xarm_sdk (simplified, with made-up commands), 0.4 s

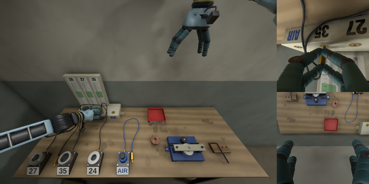R 532 -203 457, 0 0 -100, 0 100 0, 112, tips 19 -66 131, 19 66 131, -19 66 131, -19 -66 131. L 516 255 88, 73 -33 -60, 36 93 -7, 0, tips 19 3 131, 19 -7 132, -19 -6 130, -19 5 129. Base. Camera 138 0 581, 75 -1 -66, -1 -100 0
right.set_servo_cartesian([531.6, -203.4, 457.3, -179.9, -0.1, -179.9])
right.set_gripper_position(850)
right.move_thumb(18.6, -65.8, 131.2)
right.move_index(18.6, 65.7, 131.2)
right.move_middle(-18.6, 65.7, 131.2)
right.move_ring(-18.6, -65.7, 131.2)
left.set_servo_cartesian([516.2, 254.7, 87.7, -173.6, 53.0, 164.1])
left.set_gripper_position(0)
left.move_thumb(18.6, 3.3, 131.5)
left.move_index(18.6, -6.9, 132.5)
left.move_middle(-18.6, -5.6, 129.7)
left.move_ring(-18.6, 5.5, 129.5)
base.move(0.0, 0.0, 0.0)

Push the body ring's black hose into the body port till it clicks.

right.set_servo_cartesian([531.6, -203.6, 457.2, -180.0, -0.1, -179.9])
left.set_servo_cartesian([514.1, 256.6, 83.2, -175.4, 41.6, 162.8])
left.set_gripper_position(3)
left.move_thumb(18.6, 0.3, 129.5)
left.move_index(18.6, -0.1, 128.5)
left.move_middle(-18.6, -5.6, 128.6)
left.move_ring(-18.6, 5.5, 128.5)
